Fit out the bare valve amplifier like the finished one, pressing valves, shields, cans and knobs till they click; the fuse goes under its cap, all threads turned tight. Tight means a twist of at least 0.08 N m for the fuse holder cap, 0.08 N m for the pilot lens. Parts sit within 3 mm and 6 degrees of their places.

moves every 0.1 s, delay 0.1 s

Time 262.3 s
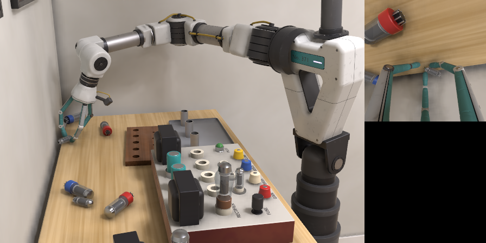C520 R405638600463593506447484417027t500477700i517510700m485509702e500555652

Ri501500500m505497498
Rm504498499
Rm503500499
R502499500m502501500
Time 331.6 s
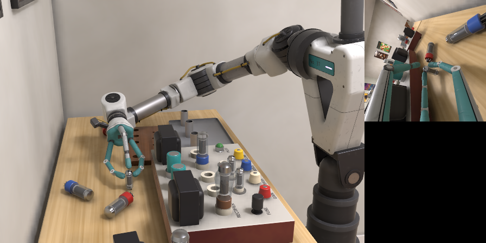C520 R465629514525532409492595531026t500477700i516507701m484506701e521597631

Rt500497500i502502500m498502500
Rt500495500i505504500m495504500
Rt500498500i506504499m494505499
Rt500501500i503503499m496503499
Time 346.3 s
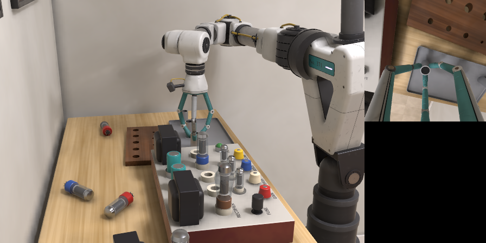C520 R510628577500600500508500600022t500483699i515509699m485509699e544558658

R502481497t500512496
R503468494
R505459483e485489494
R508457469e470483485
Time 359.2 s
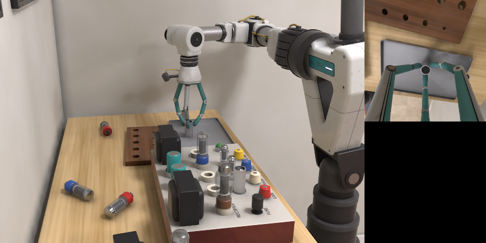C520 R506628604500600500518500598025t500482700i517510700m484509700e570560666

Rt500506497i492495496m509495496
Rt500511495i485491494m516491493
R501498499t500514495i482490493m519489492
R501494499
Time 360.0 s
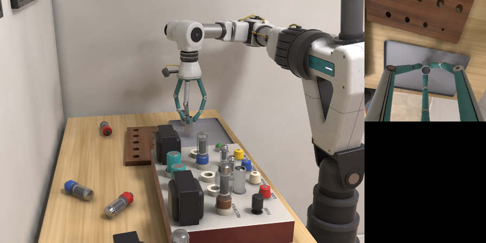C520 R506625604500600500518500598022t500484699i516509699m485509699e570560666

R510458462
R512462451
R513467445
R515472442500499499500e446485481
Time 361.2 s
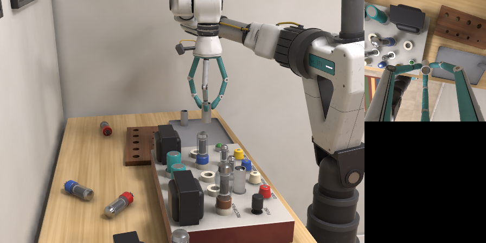C520 R519595549500600501515499599022t500484699i516509699m485509699e515545636

R516488437
R516489437e479457442
R516491437500499500500e484456441
R517492437e486464439
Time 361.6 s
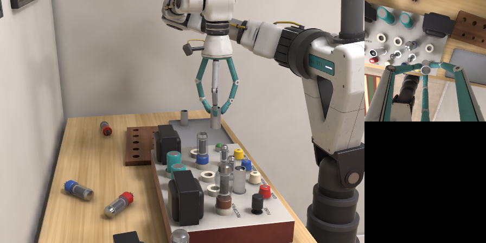C520 R523592530500600500515500599022t500484699i516509699m485509699e500536613

R517496437e485480437
R515501439
R514505444
R511510460499499500500
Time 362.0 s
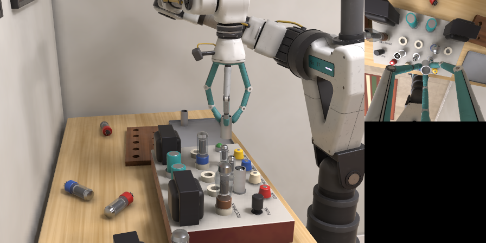C520 R529591506500600501514499599022t500484699i516509699m485509699e495524589

R507512477
R503509492
Rt500512497i481491494
R501501500499500500500
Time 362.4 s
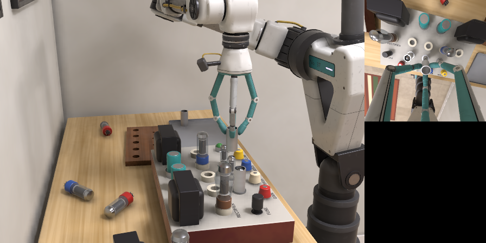C520 R531594497500600501513499599022t500484699i516509699m485509699e494525577

hold
hold
R502499499
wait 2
R502500499
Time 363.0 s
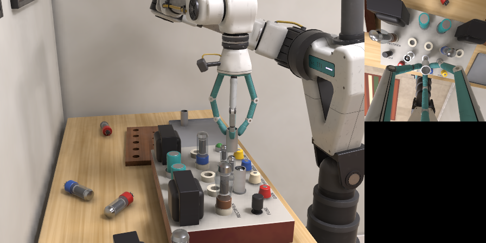C520 R531595498500600500513500599022t500484699i516510699m485508699e494525578

hold
Ri483490493
hold
hold
R502503499500500501500
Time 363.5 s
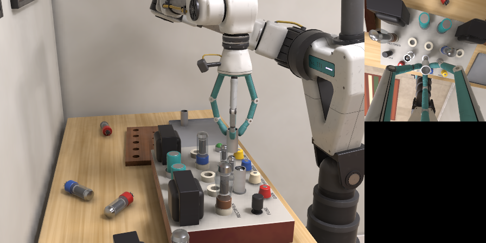C520 R531595498500600500513500599022t500484699i516509699m485508699e494525578

R502507500501500502500
R502510500
R502511499
R501511499
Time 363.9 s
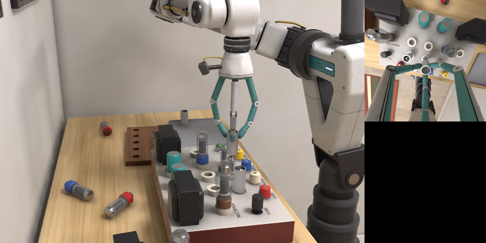C520 R531596498499600500513500599022t500484699i516509699m485508699e493526577

R501511499
R501513499
R502516499
R502521499
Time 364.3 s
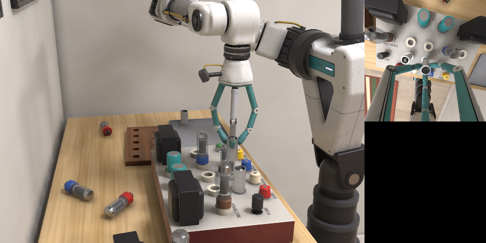C520 R531601498499600501513500599022t500484699i516509699m485508699e493528576

R502525499
R501523500e497511501
R501519499e498507501
Re499505501
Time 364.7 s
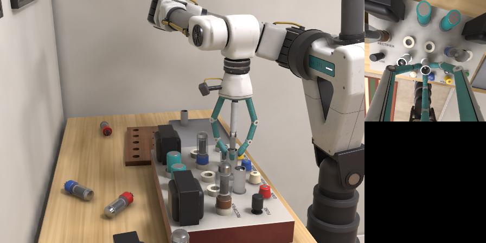C520 R531609498499600501513499599022t500484699i516509699m485508699e491532575

Rm519491493
R501500499
hold
hold
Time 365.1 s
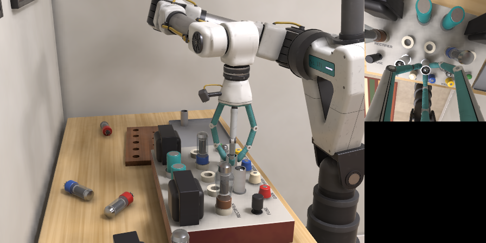C520 R531612498499600501513499599022t500484699i516509699m485509699e491533575

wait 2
R501502500t500525490i467481484m533481483
R501503500t500541480i449471468m551470467
R501506499t500548474i441466458m559466457
R501509499i441466458m559465457
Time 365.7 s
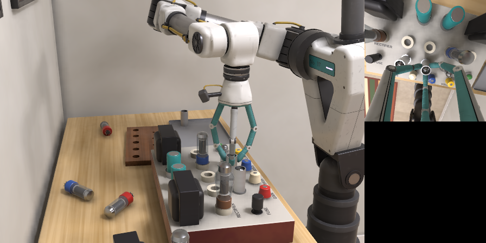C520 R531612498499600500513500599020t500485698i516509699m486509699e491533575

R501512500t500545476
R501514500m559463457
R501515500t500546475i441465459m558464458
R501515500500500500500
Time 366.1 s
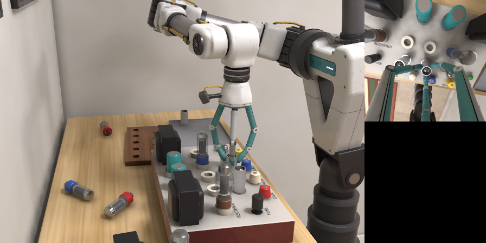C520 R531613497498600500513500599020t500486697i516509698m487509698e491534575

hold
hold
hold
R501508500
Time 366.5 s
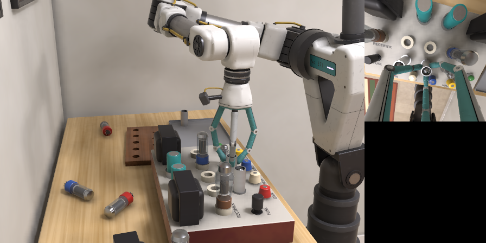C520 R531614497498600500514500599020t500486696i516509698m487510698e491534575

R501503500
R501499500
R501496500
R501496500
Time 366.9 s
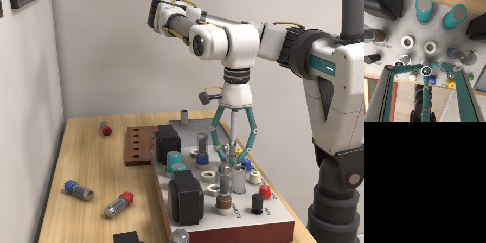C520 R531614497498600500514500599020t500486696i516509698m487510698e491534575

hold
hold
R501498500t500536484i453473473m546472472
R501499500t500513496i483490494m517490494
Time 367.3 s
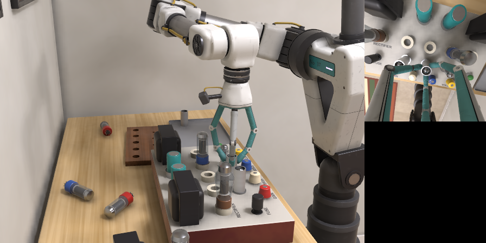C520 R531613497499600500513500599020t500486696i516509698m487510698e491534575

Rt500499500i501500500m499500500
Rt500499500i501501500m499501500
R501500499t500499499i501501499m499501499
R501500498t500499499i501501499m499501499
Rt500494500i505503500m495503500
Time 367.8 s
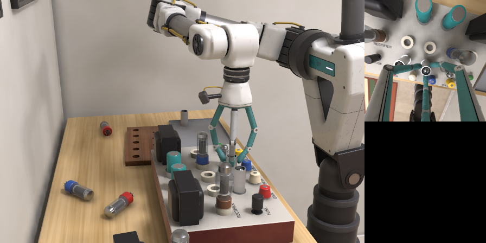C520 R531613497498600500513500599026t500483696i519510699m484511699e491534575

Rt500489502i506504501m491504501
R501499499t500491503m492503501
hold
Rm499500500
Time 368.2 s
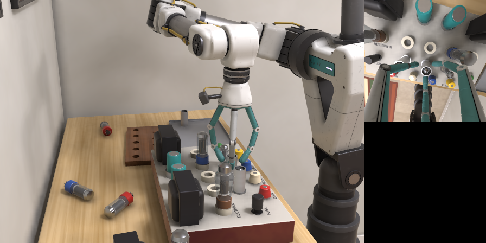C520 R531613497498600500513500599042t500473698i524514699m476515699e491534575

hold
R501497499i499500500m500499500
R501492499t500504500i494497499m506496499
R502483499t500501500i499499500m501499500
R502472500t500502500i497498500m503498500
R499466512t500500501i501501501m499500501
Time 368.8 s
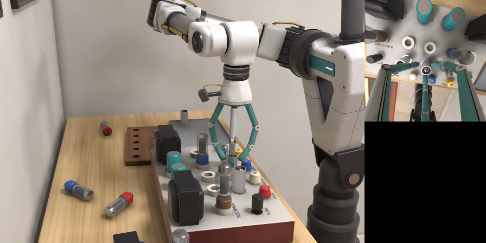C520 R531612497499600500513500599038t500474699i521513699m478513699e491533575

R494465532e509487544
R490472552e513493566
R487481565
R486489570
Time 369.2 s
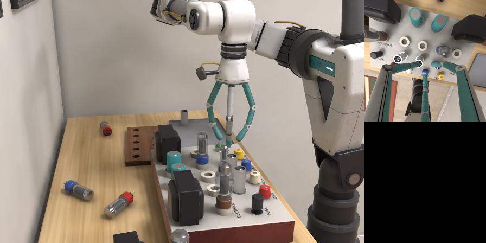C520 R530601503498600500513500599038t500474700i522513700m478512700e494528587

R486494571
R486497571
R487500571e544526582
R487502571e553526579
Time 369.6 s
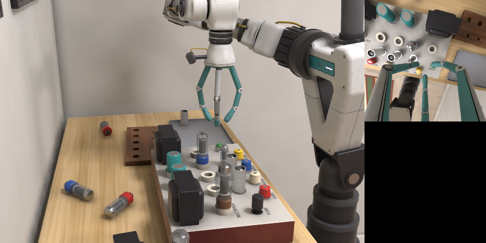C520 R524597531498600499513501599038t500474700i522513700m478512700e503534617

R487502571501499500500e560529574
R486503570e565531568
R486505570e571530560
R486506571
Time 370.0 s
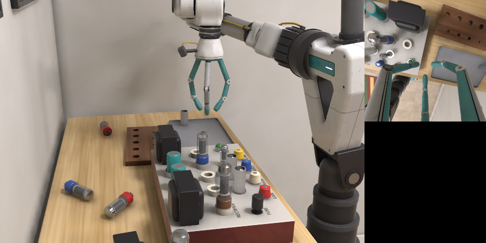C520 R519598553499600499513501599038t500474700i522513700m478512700e522544643

R486507571501500500500
R487508571
R486509570
R487511570
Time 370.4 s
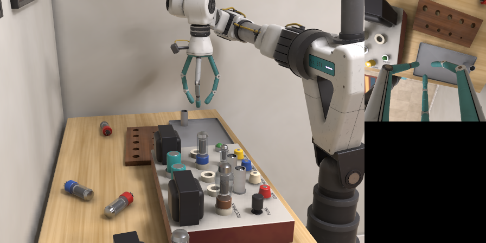C520 R514601578499600499512501599038t500474700i522513700m478512700e548553659

R487512570
R487515569e552517510
R486517569501499500500e545516506
R487522566e539515504
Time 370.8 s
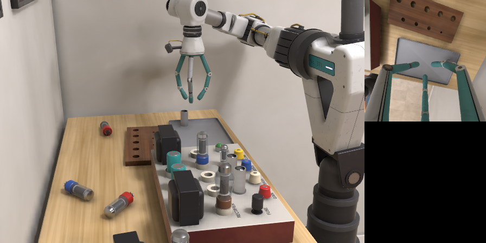C520 R509605603499600499513501599038t500474700i522513700m478512700e569560665

R488527562
R491528549
R495526532
R498518516
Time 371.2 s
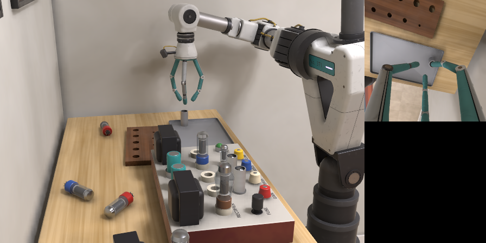C520 R503615628500600499512501599038t500474700i522513700m478512700e581564666

R499509505
R501502501501500500500
hold
hold
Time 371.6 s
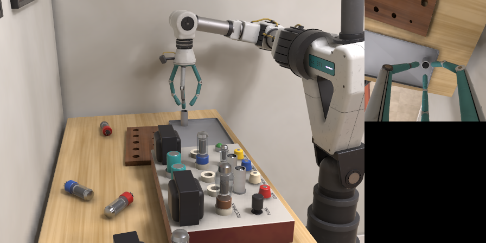C520 R502620632500600500512500599038t500474700i522513700m478512700e583564667

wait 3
R500498499
hold
R500498499
hold
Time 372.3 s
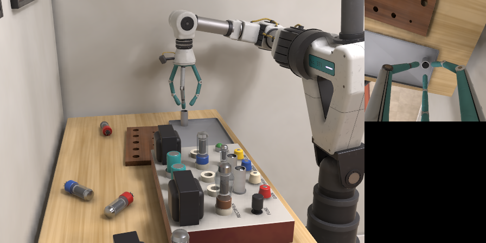C520 R502619633500600500512500599038t500474700i522513700m478512700e583564667

hold
R501504498t500501500i500499500m501500500
R501510497
R501516497
R501519498
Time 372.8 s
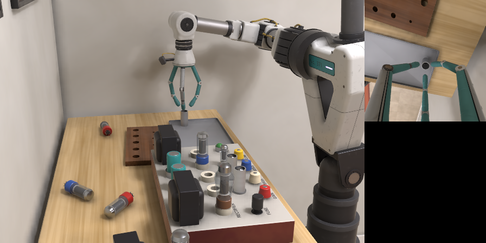C520 R502621632500600500512500599037t500475700i522512700m478512700e583563667

R501518499e503504500
R501513499
R501507499
hold
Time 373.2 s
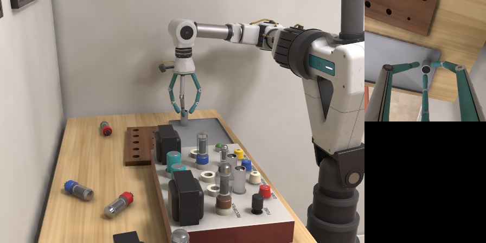C520 R502627632500600500512500599037t500475700i522512700m478512700e583564666

hold
hold
Rt500504500i497499500m503498500
Rt500506500i495498500m505497500
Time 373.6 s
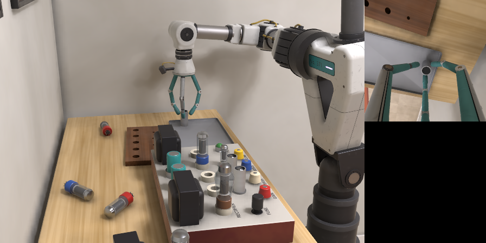C520 R502628632500600500512500599037t500476700i522512700m479512700e584564666

Rt500506500i495498500
Rt500506500i495497500m505497500
Rt500506500i495497500m505497500
Rt500502499i499499499m501499499
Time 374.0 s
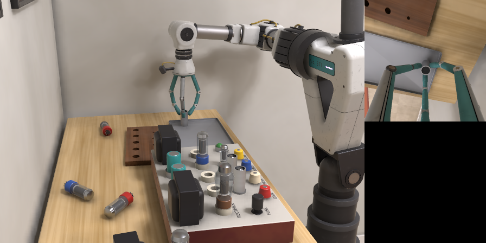C520 R502628632500600500512500599025t500482700i517510700m483510700e584564666

Rt500506498i492495497m508496497
Rt500511496i485491494m515492494
R501498499t500514495i481489493m519489493
R501493499t500514495
R501486498
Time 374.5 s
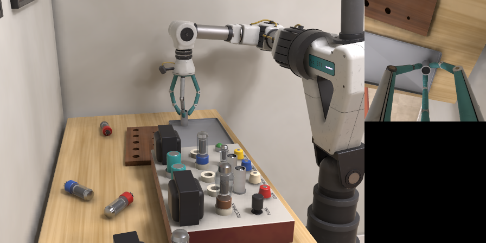C520 R502628632500600500512500599022t500485699i516509699m484509699e584564666

R502472494
R504461487
R507455472
R511456457
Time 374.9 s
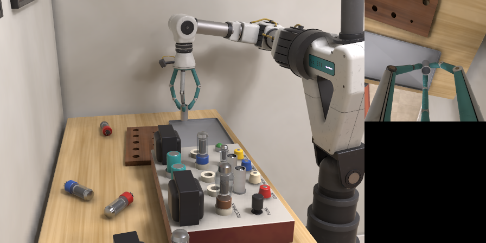C520 R502621630500600500512500599022t500485699i516510699m484509699e582564667

R513461445500500500500e471495499
R515467439e466494497
R515472437
R516475436
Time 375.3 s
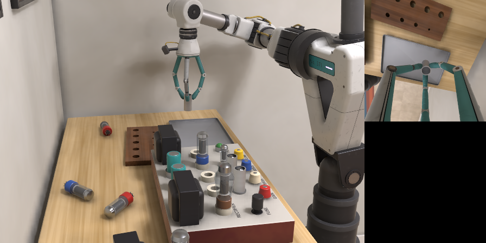C520 R506607613499600500512500599022t500485699i516510699m484509699e572561666

R516477434
R516479433
R516482433
R516483433499501500500e444478475
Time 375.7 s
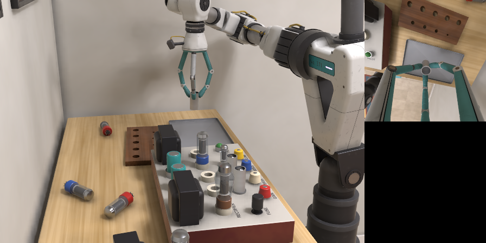C520 R510600594499600501512499599022t500485699i516510699m484509699e554555662

R516484433
R517485432e442473462
R517487431e442472456
R517488431e445470450
